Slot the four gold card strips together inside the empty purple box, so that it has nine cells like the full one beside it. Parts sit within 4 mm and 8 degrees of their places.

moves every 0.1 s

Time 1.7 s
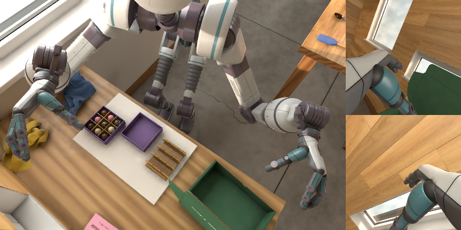C562 R424647309559528424430470435119t521486652i530630654m506630655e363735414 L590694289430543444454532582119t521513652i530370654m506370654e606778401

hold
Ri499500500m500498500
Ri497500500m500476498
Ri494500500m501446482
Ri493500499m502434454
Rm502454449
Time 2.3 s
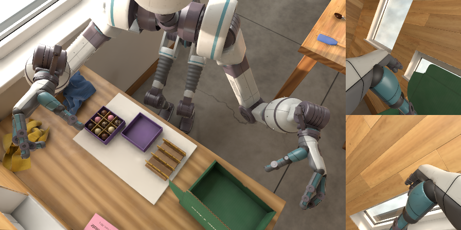C562 R424647309559528424430470435094t521486652i524628654m507573633e363735414 L590694289430543444454532582119t521513652i530370654m506370654e606778402

Rm502481465
Rm501495486
Rm500498492
Ri499499500m500500494
R503500498501499501500t500503501i499496501
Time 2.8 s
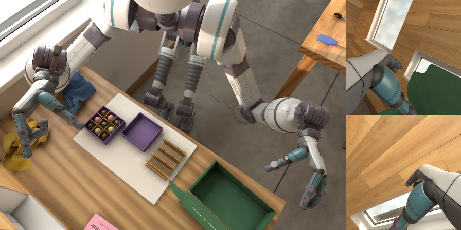C562 R424647309559528424430470435082t521486652i522624654m508554594e363735414 L590694289430543444454532583119t521513652i530370654m506370654e606778402

R507499494504498503500t500507501i500494500
R516498487507497505500t500510501i500493499
R526498480509496507500t500510500i500492499
R536498473510496509500t500510500i500492499
R543497467511495509500t500510500i500491500e516462454
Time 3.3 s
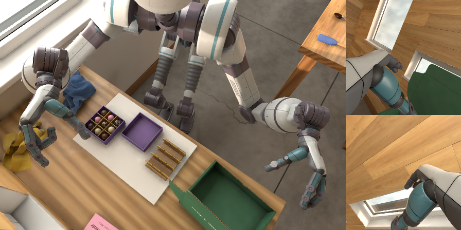C562 R434647302559542431436472428062t522500653i521611654m508555593e365725402 L590693289430543443454532582119t521513652i530370654m506370654e606778402

R543497467512495509500t500511500i500490500
R538497470512495509500t500511500i500494500
R529498478510496508500t500511500i500495500
R520498485507497506500t499500500i500498500
R510499492504498504500t500507500i501489500m500500498
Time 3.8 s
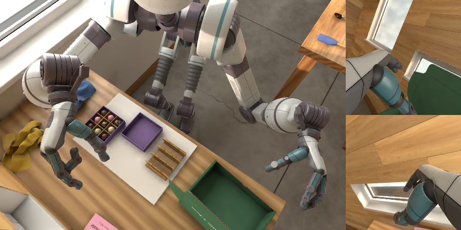C562 R452647289557562446446478419043t521514653i521601654m508555593e374709383 L590694289430543444454532582119t521513652i530370654m506370654e606778401

Rt500501500i500498500m500499500
Rt500504500
Rt500501500i499503500m500500501
hold
B499501499
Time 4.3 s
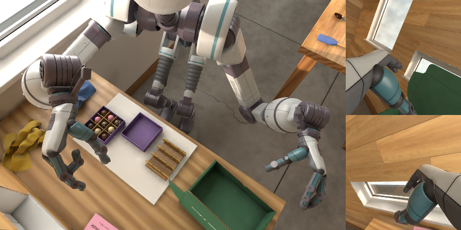C562 R452647288556563447447478418038t521518653i521598655m508554593e375707382 L590694289430543444454532583119t521513652i530370654m506370654e606778401

B496504497
B492509493
B487514489
B483519486
B479523483
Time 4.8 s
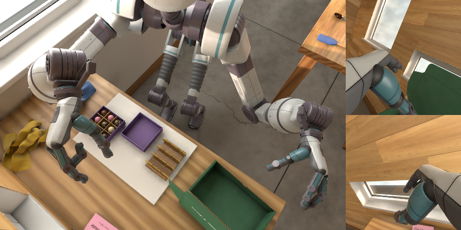C562 R454647294555563445444479420038t521518653i521598655m508554593e378707389 L591694290428543446456532584119t521513652i530370654m506370654e610778401

B475527480
B472531477
B470534475
R502499500 B468536474
B466538472
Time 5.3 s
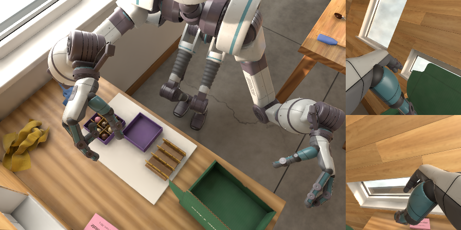C562 R460647307550563441438478425038t521518653i521598655m508554593e392707407 L596694291424543452464532587119t521513652i530370654m506370654e623778401

B465540471
B464541469
B463542469
B463541469
B464541470
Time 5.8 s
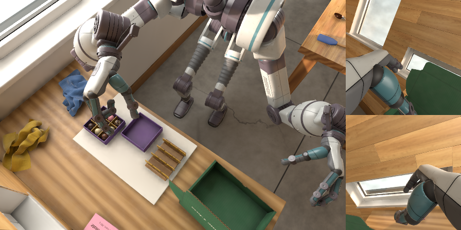C562 R468647323543563436430478432038t521518653i521598655m508554593e411707430 L602694293419543461473532591119t521513652i530370654m506370654e641778399

B466539471
B467537473
B469535475
B471532477
B475528478
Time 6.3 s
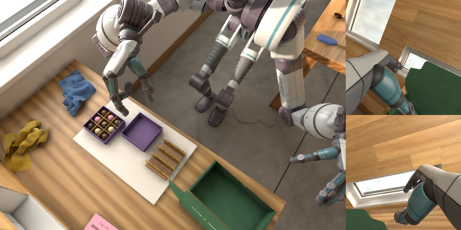C562 R477647336537563432424478439038t521518653i521598655m508554593e431707448 L607694294416543468482532593119t521513652i530370654m506370654e656778396

B478524481
B482520485
B485516488
B489512492
B494507495
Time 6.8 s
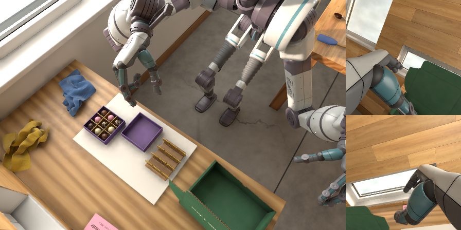C562 R482647342534563430421478442038t521518653i521598655m508554593e442707457 L610694294414543472486532594119t521513652i530370654m506370654e664778393

hold
hold
hold
hold
hold
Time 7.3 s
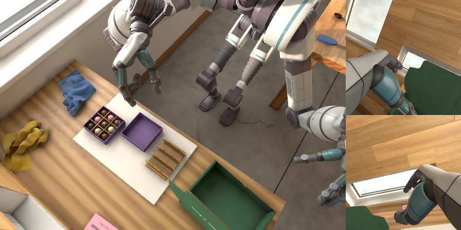C562 R481647342534563430421478442038t521518653i521598655m508554593e442707458 L609694294414543472486532594119t521513652i530370654m506370654e665778393

hold
hold
hold
Re507508492
Re515517483
R501500499e521523477
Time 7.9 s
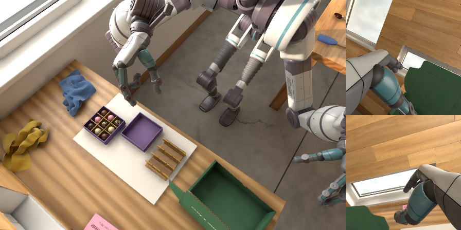C562 R481647342534563430421479442038t521518653i521598655m508554593e445711455 L610693294414543472486532594119t521513652i530370654m506370654e665778393

Re524522476
Re525521476
Re526520476
Re525518477
hold
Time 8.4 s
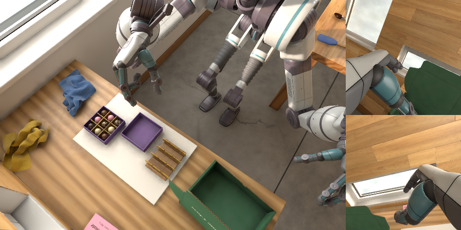C562 R481647342534563430421479442038t521518653i521598655m508554593e457721443 L610694294414543472486532594119t521513652i530370654m506370654e665778393

hold
hold
hold
hold
hold
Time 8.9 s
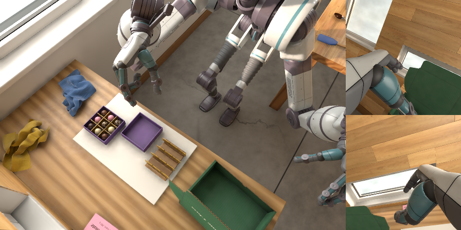C562 R481647342534563430421479442038t521518653i521598655m508554593e459722442 L610694294414543472486532594119t521513652i530370654m506370654e665778393

Li499500500m500503500
Li497500500m500524497
Li494500500m501558479
Li493500499m502566450
Lm502545446
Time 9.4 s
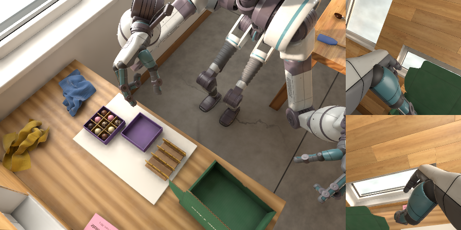C562 R481647342534563430421479442038t521518653i521598655m508554593e459722442 L610694294414543472486532594092t521514652i524372654m507429630e665778393

Lm502516464
Lm501503486
Lm500501495
Rt500501500i500499500 Li499501500
R500503499502500500500t500504500i500496500 L497500501501501498500t500496501i499505500m500500499
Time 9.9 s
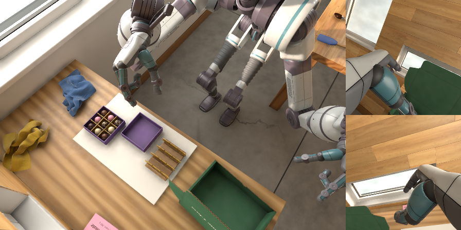C562 R481647342534563430421479442038t521518653i521598655m508554593e459722442 L610694294414543472486532594082t521514652i522376654m508446593e665778393

R500508497504499501500t500505500i500495500e494494504 L494499503501503495500t500493501i500507500
R500516494507499502500t500505500i500495500e487490511 L487499507502506492500t500490501i500507499
R499525491509499502500t500504500i501495500e488491511 L478499512504508488500t500490500i500506498
R498535487511499502500t500504500 L468500518505509486500t500490500i500507499
R498544484511498502500t501505499i501494499m500500499 L461500523505510485500t500490500i500508500
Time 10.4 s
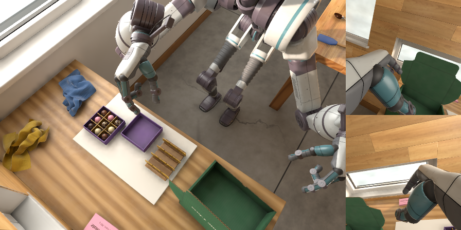C562 R481657339533572439422484439028t521524653i522591655m508554593e455719445 L601694299420558483501529596062t522500653i521389654m508446593e673770386

R499549483510498502500t500499500i499500500m500501500 L457501526504509486500t500490500i500510500
R499550484509499502500t500501500i500499500m500500501 L455500527504509487500t500489500i500510500
R499549485509499502500t500509499i501491499m500500498 L455501528504508488500t500489500i500511500e505472469
R498549485508499502500t500499500i500501500m500499500 L455501528504508489500t500489500i501511500
R498549484507499502500t500498500i500503500e504514505 L454502528503507490500t500490500i501511500
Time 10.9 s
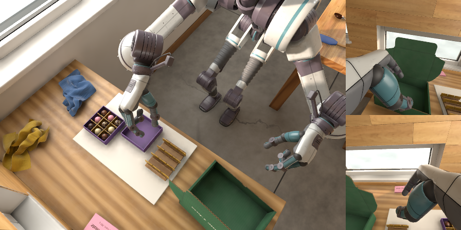C562 R480682331531583453425492435019t522530653i523585654m509554592e457726447 L579696313434575499520519596037t521483653i522405654m508446593e678755371

R499551485507500502500i499505501m500500501e504514505 L454502528503507490500t500490500i501510500
R499550486507500502500e505513504 L454503528504508490500t500491500i500504500
R499550487508499501500e506513503 L454503528504508490500t500491500i500504500
R499550487507499501500e507514503 L454505527504508489500t500497499i500505499m500500499
R499550488506499501500e507515504 L454507527504508489500t500501500i500499500m500500501e462477466
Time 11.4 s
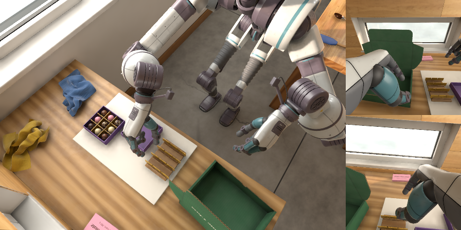C562 R480709324530589465426499433025t521526653i522591655m509554592e460733449 L557698328450586511534508594019t521470653i523416654m508446592e672739352

R500547491504500501500e507516506 L458508525503508491500t500499500i500500501m500500501e460484472
R500541494503500501500 L464509522503506493500t500495499i500504499m500500499e473481478
R500531496 L475508516502504495500t500501500i499500500m500500499e486481484
R500520498 L484506511t500499500i500499500m500500501e491490492
R500511499 L492504506500501500500t501491499i501509499m500500499e494500498
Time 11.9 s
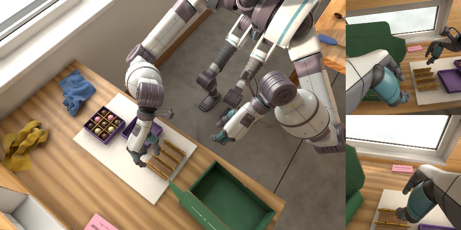C562 R480727321529591470426501433025t521526653i522591655m509554592e463740451 L542703338463591518543499590018t521470653i523416654m509446592e659730342

R500505500 L496501502500501500500t500501500i500499500m500500499
L499500500t500502501i500498501m500500501
Lt499504501i499495501m500500501
Ri500498500
R502505498t500504501i501495500
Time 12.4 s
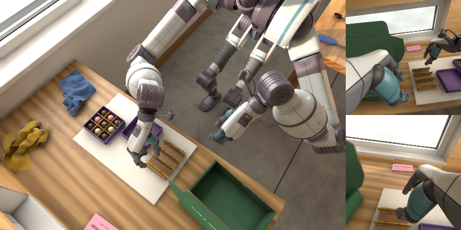C562 R480729321529591470426501433025t521526653i522590655m509554592e463741452 L541704338463591519544499590017t521469653i523416655m509446593e659731342

R505512495i501494500
R507522493t500505500i501494500
R508529492500501500500t500506500i500494500
R508531494t500505500i500494500
R507529495t500505500i501494500
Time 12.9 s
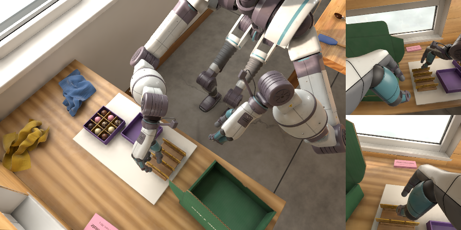C562 R483740318529591470425501433013t522534654i523581655m509554593e467746452 L541704338463591519544499590017t521469653i523416655m509446593e659731342

R503523497t500505500i501494500
R501518499t500505500i501494500
R500510500t499505500i500494500e500503505
R500506500t499505500i500494500e499501504
Rt500506500i501494500e499500502
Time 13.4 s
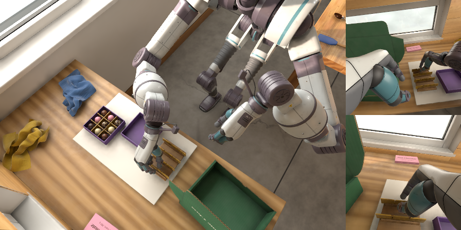C562 R484748317528591469425501434001t521541654i524572655m509554593e469749454 L541704338463591519544499590017t521469653i523416655m509446593e659730342

Rt500506500i501494500
Rt500506500i501495500
Rt500506500
Rt500502499i500497499
Rt501505498i501494498m500500499
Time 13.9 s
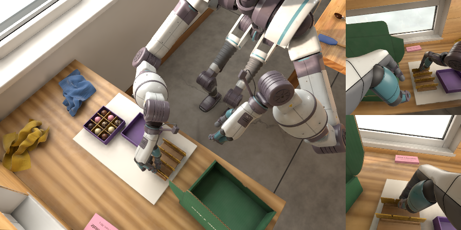C562 R484748317528591469425501434000t521547654i525566655m509554593e469749455 L541704338463591519544499590017t521469653i523416655m509446593e659730342

Rt501509497i501491497m500499496
Rt501512496
Rm500500496
R500496502t501511496m500500496
R499490504m500500496
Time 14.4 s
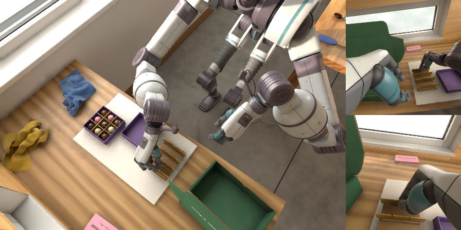C562 R484748318528591469425501434000t521546654i525563654m509554587e468749455 L541704338463591519544499590017t521469653i523416655m509446593e659730342

R497482511
R494475519m500500496
R490473530
R487475540500499500500t502511497i501495498m500500496e480496525
R486482547e478500535
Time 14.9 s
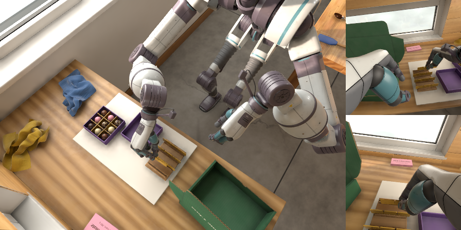C562 R480737329528591469425500433000t521546653i525562654m509554581e463747461 L541704338463591519544499590017t521469653i523416655m509446593e659731342

R484489551500498500500m500501498e480503541
R484498553e483507546
R484503554m500502499e485507550
R485509549501498499500
R487512542
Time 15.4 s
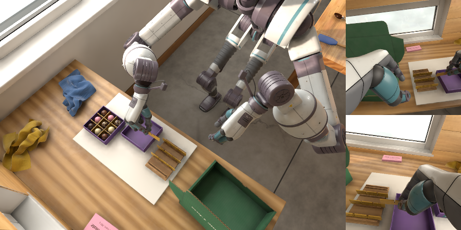C562 R473735355529591469427500432000t521545654i526562654m509556579e454750484 L541703338463591519544499590017t521469653i523416655m509446593e659730342

R490513531
R494511520
R497507510
hold
hold
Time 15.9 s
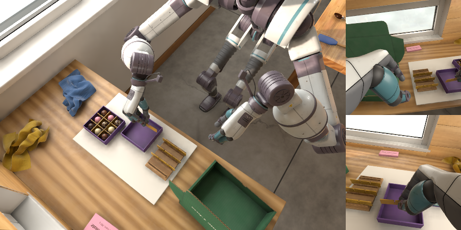C562 R470739365529591470428500431000t521545654i526562654m509556579e453753496 L541704338463591519544499590017t521469653i523416655m509446593e659730342

hold
R497502499503500501500
R494503498506501501500
R495503497505501501500
R498504499
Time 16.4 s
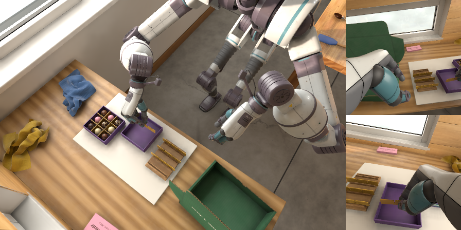C562 R468741364528593475427504432000t521545654i526562654m509556579e453751493 L541704338463591519544499590017t521469653i523416655m509446593e659730342

R500506500t502513496i500497499
R500506501
R501505499
hold
R501504499499500498500
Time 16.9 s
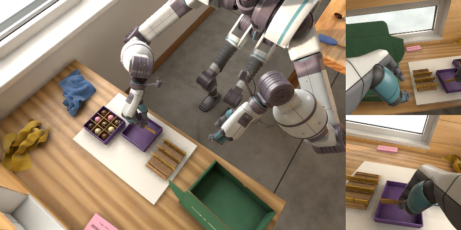C562 R468743364528593475427504432000t521546653i525563654m509556579e453752493 L541704338463591519544499590017t521469653i523416655m509446593e659730342

R499506501498500496500
R499509501498500496500
R499510501498500498500
R500510500
R500511500
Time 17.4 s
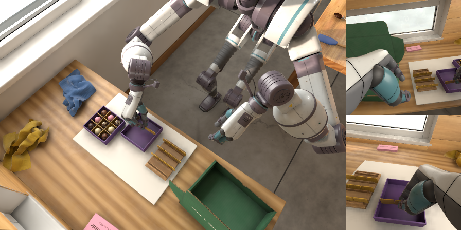C562 R468747364532590472427505432000t521546653i525563655m509556579e455755497 L541704338463591519544499590017t521469653i523416655m509446593e659730342

R500509500
R500507500
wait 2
R500500500
hold
Rt502509497i501497499
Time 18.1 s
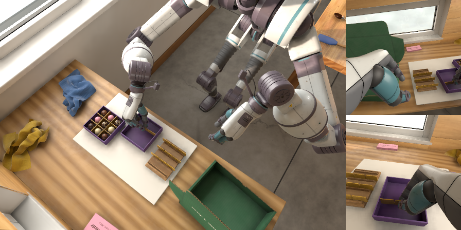C562 R468750364532591472427505432000t521546653i525563655m509556579e456756498 L541704338463591519544499590017t521469653i523416655m509446593e659730342

Rt501503499i500499500
Rt500499500i500501500
hold
Ri500502501
Rt500500499i499503501
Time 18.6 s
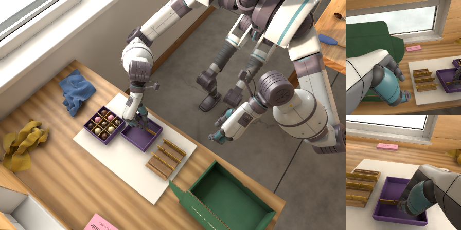C562 R468750364532591472427505432000t521543654i526563655m509556579e456756498 L541704338463591519544499590017t521469653i523416655m509446593e659730342

Rt501498500i499506502
Rt500494500i498511501m500499504
Rt500492500i497517501m500500507
Rt500495500i498515501m500500507
Rt500499500i499505498m500500507
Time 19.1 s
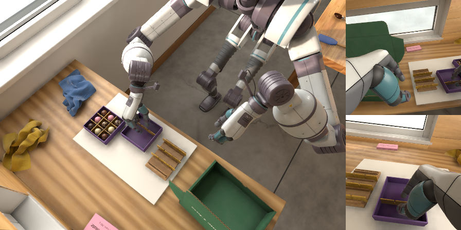C562 R468750364532591472427505432010t521536653i523579656m509555586e456756498 L541704338463591519544499590017t521469653i523416655m509446593e659730342

Rt500502500i500499498m500499506
Rm500499505
Rt500503500i500499500m500500503
Rm500500502
hold
hold
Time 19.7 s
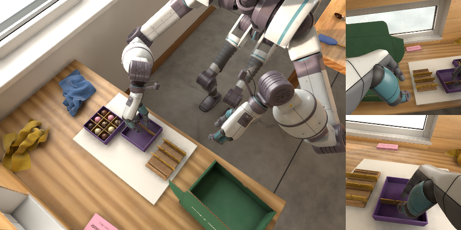C562 R468750364532591472427505432005t521540653i524577655m509554593e456756498 L541704338463591519544499590017t521469653i523416655m509446593e659730342

R501495499t500499500i500501500
R502488496t500495500i499505500e495493492
R506479490t500492500i499508500
R509473483501500501500
R515471473501500503500
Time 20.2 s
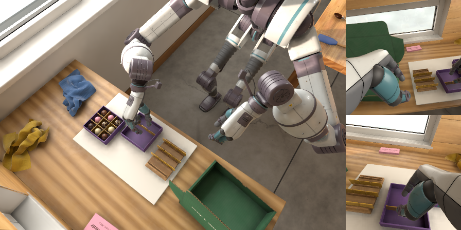C562 R471741359531591472427505432016t521532653i523584655m509554593e454753491 L541704338463591519544499590017t521469653i523416655m509446593e659730342

R520472465502500504500
R525479459503501505500
R526486456503501506500
R527496454503501507500e513483448
R526503455503501508500e515484452
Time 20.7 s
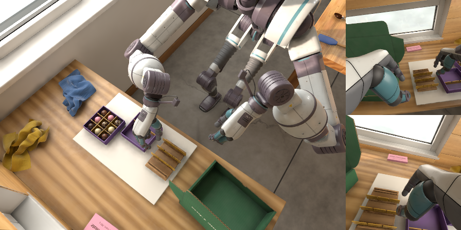C562 R483734338522595477426501433017t521532653i523584655m509554593e459745464 L541704338463591519544499590017t521469653i523416655m509446593e659730342

R524508460503501508500e516488460
R520512467502501506500e516492468
R513512477501501504500
R508510487501501503500
R503506495
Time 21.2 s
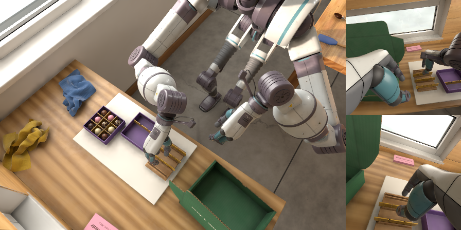C562 R490739325513597481425497434017t521532653i523584655m509554593e465741449 L541704338463591519544499590017t521469653i523416655m509446593e659730342

hold
hold
R500500500
R500501500t500503500i500497500
R500506500t500507500i501494500
R501511501499499500500i501494500
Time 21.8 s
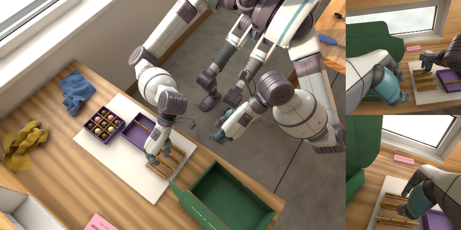C562 R490740325513597481425497434010t521536653i523580655m509554593e466741449 L541704338463591519544499590017t521469653i523416655m509446593e659730342

R501515501t500505500i501493500
R500516501t500505500i500494500
R500514500t500505500i500494500
R500512500t500505500i501494500
R500508500t500505500i501494500
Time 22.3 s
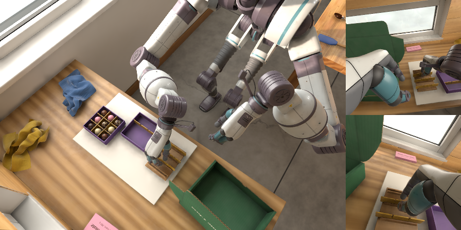C562 R490747325514597480426497433000t521544654i524571655m509554593e467745452 L541704338463591519544499590017t521469653i523416655m509446593e659730342

Rt500505500i501493500
R500501500t500505500
Rt500505500
Rt500503499i500496499
Rt500506497i501492497m500500497
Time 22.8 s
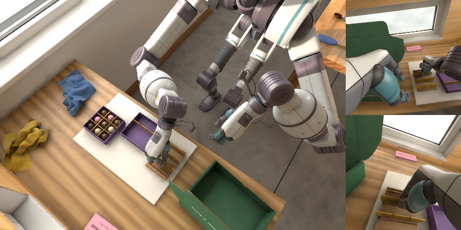C562 R490748325513597480426497433000t521548654i525567656m509554593e467746453 L541704338463591519544499590017t521469653i523416655m509446593e659730342

Rt501509496i502488496m500499496
Ri502490497m500500496
R500499500m500500496
R499494501m500500496
R497489503m500500496
